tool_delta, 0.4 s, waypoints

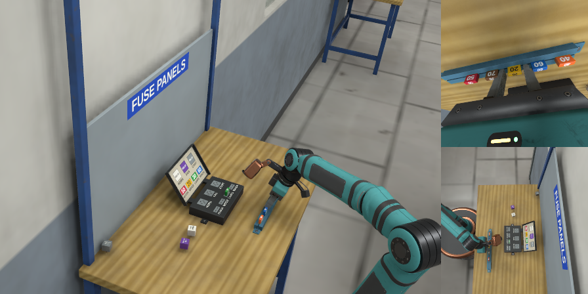R 289 1209 1508, -31 94 13, -38 1 -93, 37. Camera 2108, 5 55 84, 100 -9 0

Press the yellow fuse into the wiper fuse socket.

R501500502499500500463
